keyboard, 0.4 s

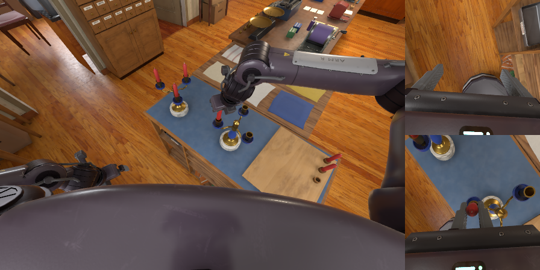R 74 474 387, -13 92 38, 95 0 32, 19. L -376 614 144, -16 95 26, 86 0 51, 110. Base. Camera 1537, 0 88 48, 100 0 0

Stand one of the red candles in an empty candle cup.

R> d1 f9 x4
